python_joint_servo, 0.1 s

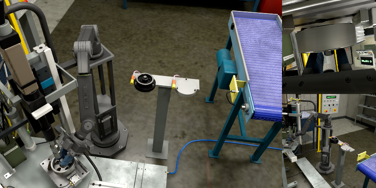R joints 32 66 76 -98 40 133, 506 -442 103, 13 -83 -55, 99 16 0, 28. Camera 1111 -502 1056, -54 43 -72, 60 80 2
arm.servo_j([0.555, 1.146, 1.323, -1.712, 0.691, 2.315])
arm.gripper.move(0.028)

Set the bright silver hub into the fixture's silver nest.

arm.servo_j([0.559, 1.175, 1.303, -1.732, 0.693, 2.336])
arm.gripper.move(0.000)
